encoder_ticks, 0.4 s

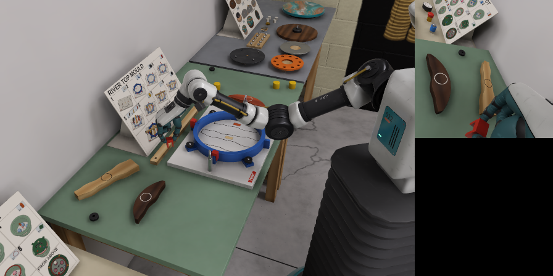R joints 47 21 77 25 -86 -12, 629 -366 162, 1 0 -100, 99 15 1, 7, tips 15 32 124, 15 63 125, 6 44 64, -10 41 57, -21 40 52. Torso joints 371. Base. Camera 703 672 970, -16 -77 -61, -98 20 -1
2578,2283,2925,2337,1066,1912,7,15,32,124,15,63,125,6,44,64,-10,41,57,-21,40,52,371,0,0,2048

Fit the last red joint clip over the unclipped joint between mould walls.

2468,2429,3094,2645,982,1772,0,17,50,117,18,45,118,6,44,63,-10,43,56,-21,41,51,371,0,0,2048
